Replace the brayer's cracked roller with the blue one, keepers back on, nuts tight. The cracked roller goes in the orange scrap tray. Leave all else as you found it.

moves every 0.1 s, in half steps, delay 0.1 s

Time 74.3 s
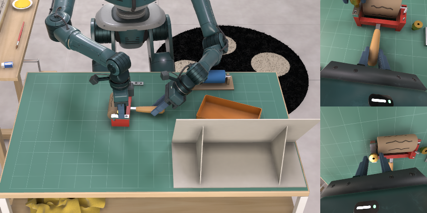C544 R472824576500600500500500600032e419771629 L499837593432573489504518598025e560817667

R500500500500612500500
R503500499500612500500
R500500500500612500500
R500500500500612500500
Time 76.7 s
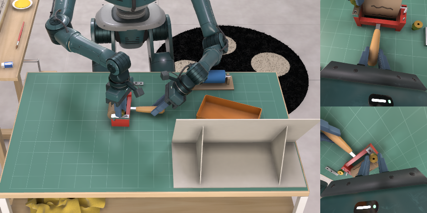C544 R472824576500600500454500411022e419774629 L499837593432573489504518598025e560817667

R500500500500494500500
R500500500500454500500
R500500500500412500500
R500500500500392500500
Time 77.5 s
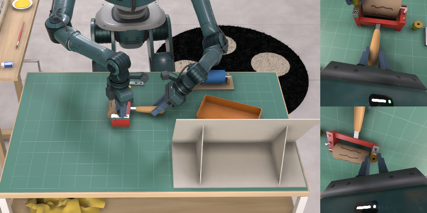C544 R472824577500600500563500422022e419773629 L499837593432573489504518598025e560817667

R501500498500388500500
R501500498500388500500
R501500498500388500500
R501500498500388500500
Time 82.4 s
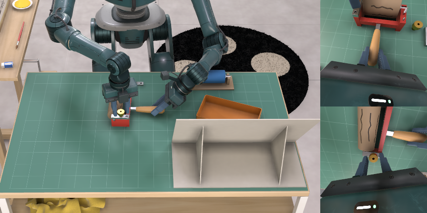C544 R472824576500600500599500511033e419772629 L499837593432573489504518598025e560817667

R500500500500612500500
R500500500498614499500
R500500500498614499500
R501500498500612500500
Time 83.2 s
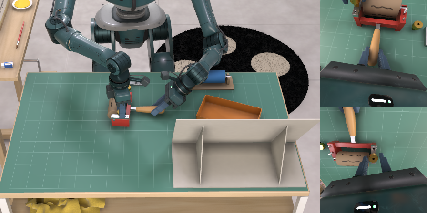C544 R472824576500600500503500400033e419774629 L499837593432573489504518598025e560817667

R502502501500588500500
R500502500500544500500
hold
R500500500
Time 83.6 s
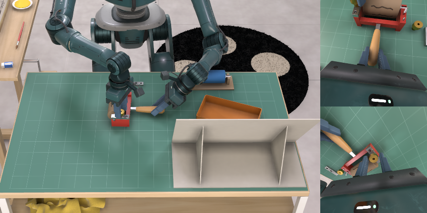C544 R472824576500600500453500412033e419774629 L499837593432573489504518598025e560817667

hold
R500500500500500500468
hold
hold
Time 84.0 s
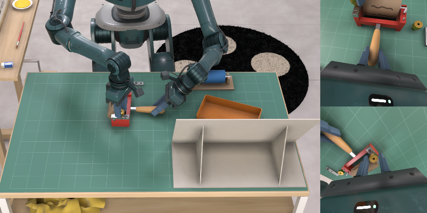C544 R472824576500600500453500412024e419774629 L499837593432573489504518598025e560817667

hold
hold
hold
R500500500500474500500
R500500500500430500500
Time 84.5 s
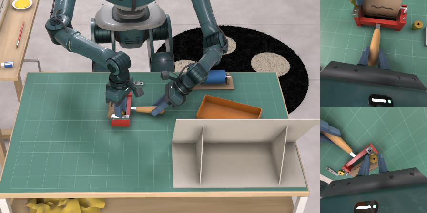C544 R472824576500600500460500408023e419774629 L499837593432573489504518598025e560817667

R500500500502400501500
R500500500502390501500
R500500500500386500500
R500500500500386500500
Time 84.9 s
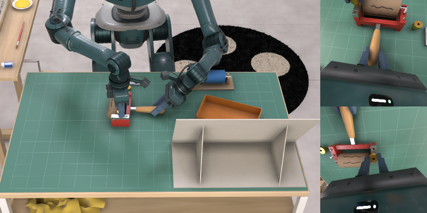C544 R472824576500600500536500407023e419773629 L499837593432573489504518598025e560817667

R500500500502388501500
R500500500502388501500
R500500500500388500500
R501500498502386501500
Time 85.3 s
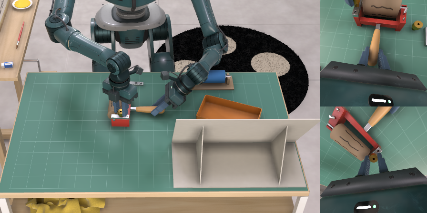C544 R472824576500600500589500454023e419772629 L499837593432573489504518598025e560817667

R501500498502386501500
R501500498500388500500
R500500500500388500500
R500500500500386500500
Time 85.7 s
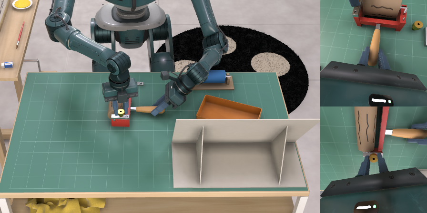C544 R472824576500600500590500544023e419771629 L499837593432573489504518598025e560817667

R500500500500386500500
R501500498500388500500
R501500498500388500500
R500500500500388500500
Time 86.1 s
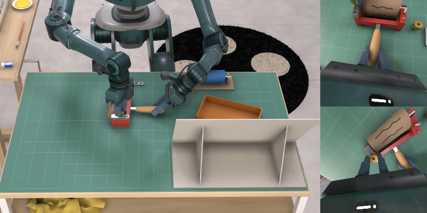C544 R472824576500600500528500596023e419770629 L499837593432573489504518598025e560817667

R500500500500386500500
R500500500502386501500
R502500501502386501500
R502500501500388500500
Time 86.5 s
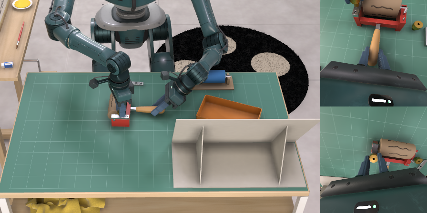C544 R472824576500600500448500585023e419770629 L499837593432573489504518598025e561817667

R502500501502388501500
R500500500502388501500
R500500500502386501500
R500500500502386501500
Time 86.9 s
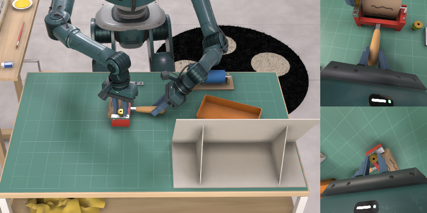C544 R472824576500600500402500519023e419769629 L499837593432573489504518598025e560817667

R500500500502386501500
R500500500502388501500
R500500500500412500500
R500500500500456500500
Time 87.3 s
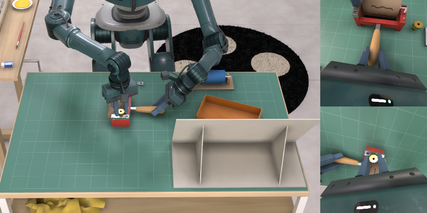C544 R472824576500600500413500450023e419769629 L499837593432573489504518598025e560817667

hold
hold
R500500500500500500510
R500500500500500500509
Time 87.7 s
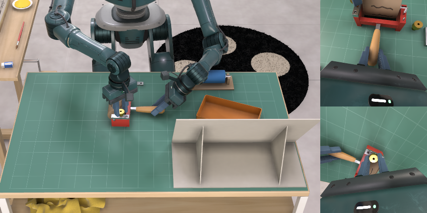C544 R472824576500600500419500441025e419769629 L499837593432573489504518598025e560817667

hold
hold
R500500500500508500500
R500500500500546500500
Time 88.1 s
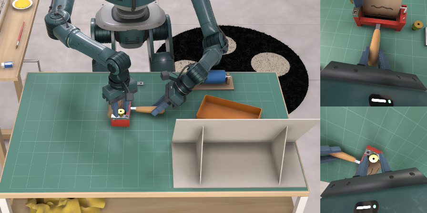C544 R472824576500600500418500443032e419769629 L499837593432573489504518598025e560817667

R500500500499586502500
R500500500499606502500
R500500500500610500500
R500500500500610500500
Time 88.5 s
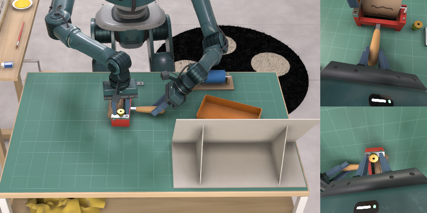C544 R472824576500600500400500509032e419769629 L499837593432573489504518598025e560817667

R500502500500610500500
R501502498498610499500
R500500500498610499500
R500500500500610500500e499510502
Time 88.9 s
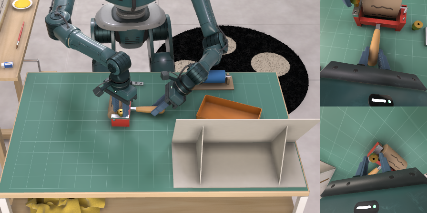C544 R472824576500600500431500572032e419769629 L499837593432573489504518598025e560817667

R500500500500610500500
R500502500500610500500
R500500500498610499500
R500500500498610499500
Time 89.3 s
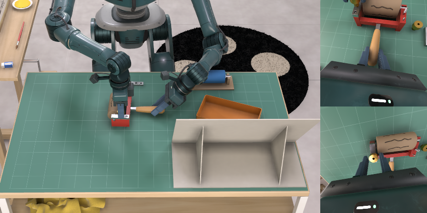C544 R472824576500600500505500600032e419771629 L499837593432573489504518598025e560817667

R501500498500612500500
R501500498500612500500
R502500501500610500500
R500500500500610500500
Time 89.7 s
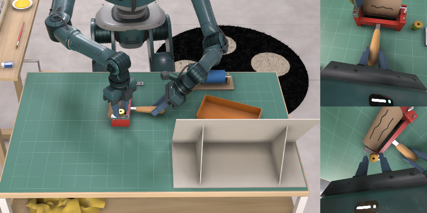C544 R472824576500600500583500556032e419772629 L499837593432573489504518598025e560817667

R500500500500610500500
R500500500499610502500
R500500500499610502500
R500502500500610500500
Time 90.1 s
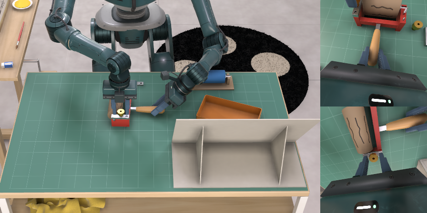C544 R472824576500600500598500479032e419772629 L499837593432573489504518598025e560817667

R500502500500610500500
R500500500500610500500
R502500501498610499500
R500500500498610499500
